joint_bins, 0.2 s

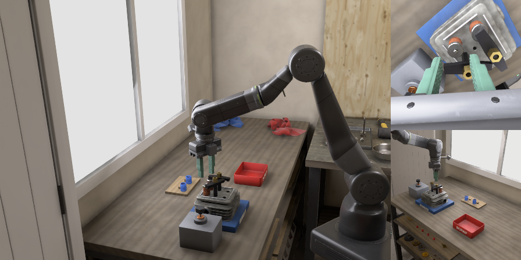R joints -47 35 75 0 70 44, 466 342 183, 0 0 -100, 5 -100 0, 37. Torso joints 438. Base. Camera -633 1105 785, 79 -52 -31, -56 -83 -4

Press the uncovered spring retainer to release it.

128 131 132 128 121 128 86 128 128 128 128
